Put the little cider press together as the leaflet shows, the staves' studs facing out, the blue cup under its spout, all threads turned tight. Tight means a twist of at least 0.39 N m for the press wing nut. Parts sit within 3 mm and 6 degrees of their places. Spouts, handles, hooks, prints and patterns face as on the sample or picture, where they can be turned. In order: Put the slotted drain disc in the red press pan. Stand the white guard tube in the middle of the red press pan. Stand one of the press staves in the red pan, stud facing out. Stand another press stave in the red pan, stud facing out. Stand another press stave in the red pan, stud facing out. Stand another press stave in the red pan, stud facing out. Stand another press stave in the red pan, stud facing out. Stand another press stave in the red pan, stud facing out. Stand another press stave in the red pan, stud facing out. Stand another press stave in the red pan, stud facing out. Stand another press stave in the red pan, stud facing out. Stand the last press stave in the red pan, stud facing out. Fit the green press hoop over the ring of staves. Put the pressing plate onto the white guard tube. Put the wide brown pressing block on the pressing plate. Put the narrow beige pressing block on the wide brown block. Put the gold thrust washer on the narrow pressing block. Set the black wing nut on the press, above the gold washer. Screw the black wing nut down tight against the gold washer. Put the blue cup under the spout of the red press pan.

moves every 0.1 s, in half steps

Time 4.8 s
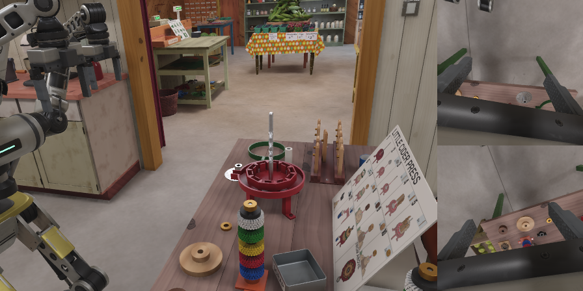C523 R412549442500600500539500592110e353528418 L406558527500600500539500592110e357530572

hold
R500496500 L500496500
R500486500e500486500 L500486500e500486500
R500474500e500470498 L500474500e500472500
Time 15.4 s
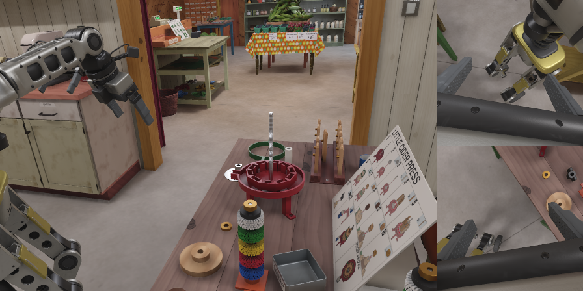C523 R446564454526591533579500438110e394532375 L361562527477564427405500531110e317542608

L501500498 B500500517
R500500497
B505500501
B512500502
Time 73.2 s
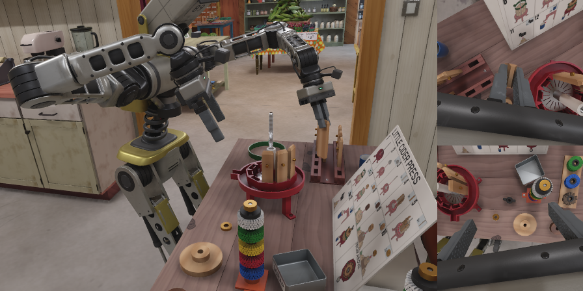C523 R500564427543590499497500400110e407532421 L576594496520591463412500452011e556535587

L399490444500564500500
L410494453500556500500
L427500464500544500500e498500471
L448506479501524502500
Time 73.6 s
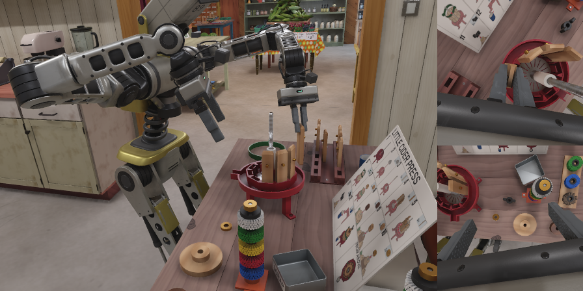C523 R500564427543590499497500400110e407532421 L557593485504591458400501493011e556536580

L467510493499508503500
L486508500498502501500
hold
hold
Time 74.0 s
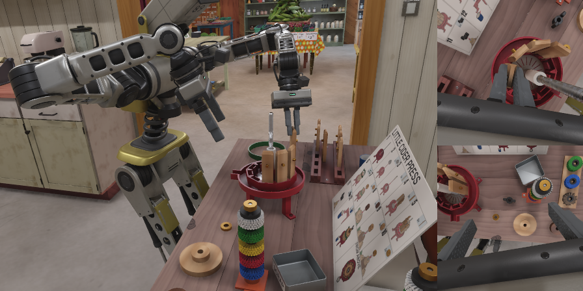C523 R500564427543590499497500400110e407532421 L552595484501591458400500497011e556536579

L500500500
hold
L498506501
L498512501
L500516500
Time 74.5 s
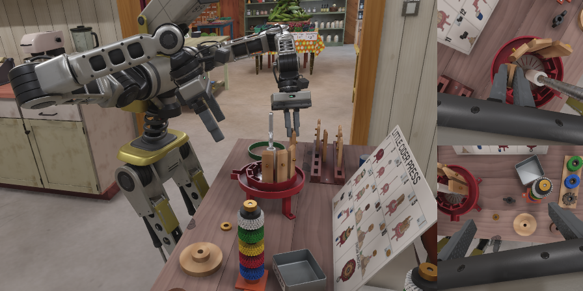C523 R500564427543590499497500400110e407532421 L552596484501591458400500496011e556537579

L500516500
L500516500
L500514500
hold
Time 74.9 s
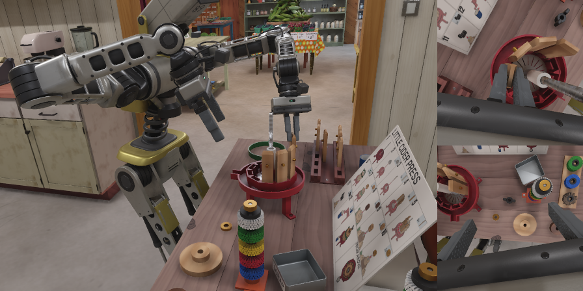C523 R500564427543590499497500400110e407532421 L552600484501591458400500496011e556538579

hold
hold
L500510500
L500520500
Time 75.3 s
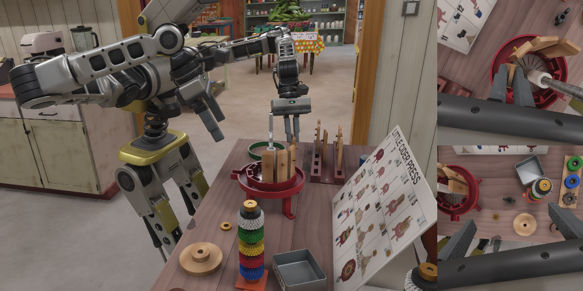C523 R500564427543590499497500400110e407532421 L552601484501591458400500496011e556539579

L501522502
L500520500
L500514500
L500510500
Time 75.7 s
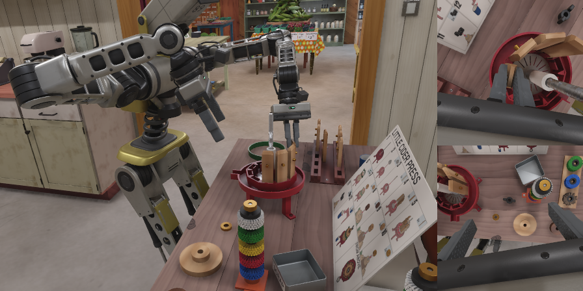C523 R500564427543590499497500400110e407532421 L552605484501591458400500496011e556541578

hold
L500504500500500500513
hold
hold
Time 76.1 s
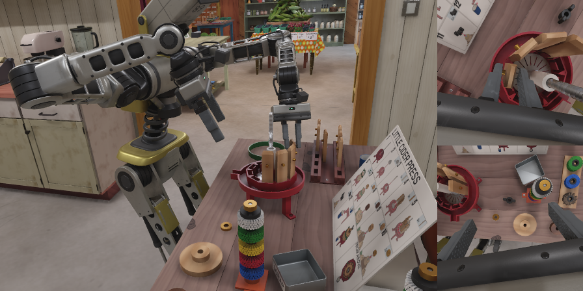C523 R500564427543590499497500400110e407532421 L552605484501591458400500496024e557541578

hold
L499498503
L500488507
L503476512
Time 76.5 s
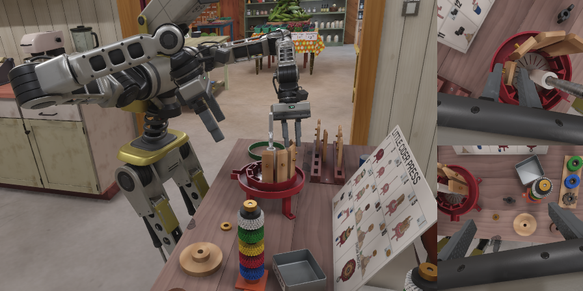C523 R500564427543590499497500400110e407532421 L552604485501591458400500496024e557541579

L515466526500502500500
L530466543500506500500
L557488558500510500500
L578514566501514502500
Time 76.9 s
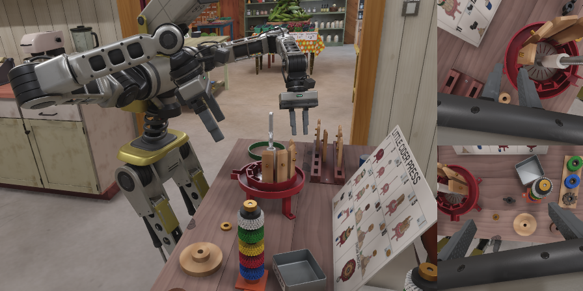C523 R500564427543590499497500400110e407532421 L559599494500591457400500501024e557540589

L590526568501516502500e499524550
L592528569500516500504
L592526569499516498500
L593526571502516499500
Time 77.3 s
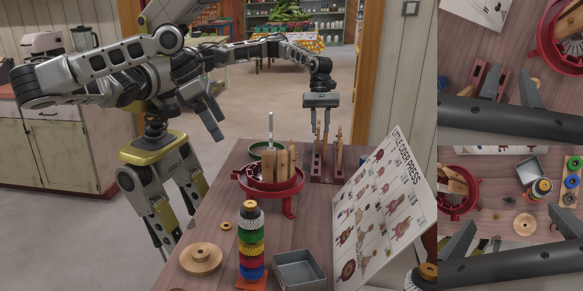C523 R500564427543590499497500400110e407532421 L582605511494591458401500514028e556546599

L592526569502516499500
L587526565499516498500
L576526558499514498500
L561526546502512499500
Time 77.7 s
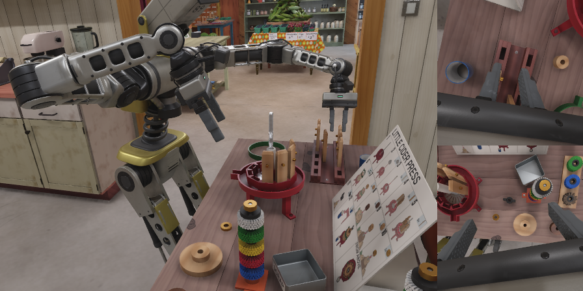C523 R500564427543590499497500400110e407532421 L598610524490590458403500524028e556552600

L537526528502508499500
L517524511
L505514504
hold
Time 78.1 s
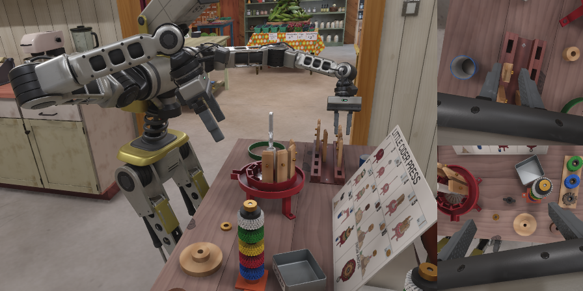C523 R500564427543590499497500400110e407532421 L603615528488591459404500527028e557555598

hold
hold
L502518499
L502536499
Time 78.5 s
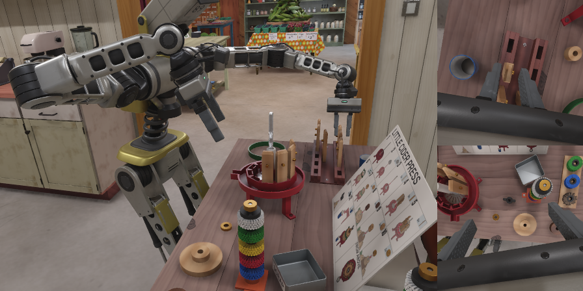C523 R500564427543590499497500400110e407532421 L604618528488591460404500527028e557556598

L500542500
L500538500
L500526500
L500512500500500500481
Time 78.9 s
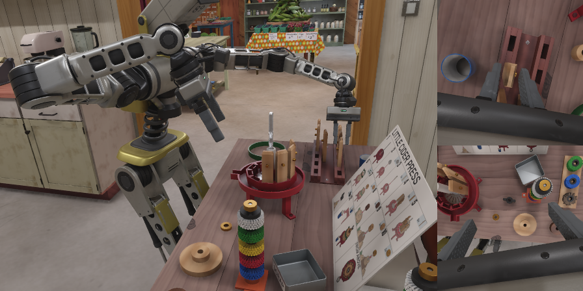C523 R500564427543590499497500400110e407532421 L604625528488591460404500527028e557560596

hold
hold
hold
hold
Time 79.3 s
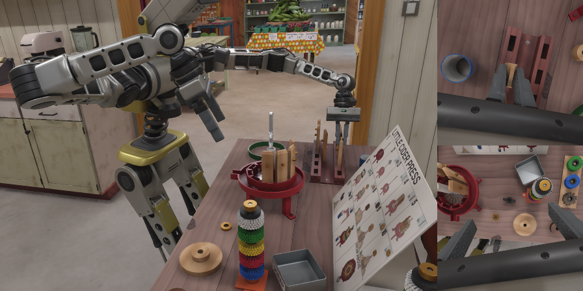C523 R500564427543590499497500400110e407532421 L604625528488591460404500527011e557560596

hold
L500500500500500500497
hold
L500496500500500500497
L500486500
L500470500500502500500
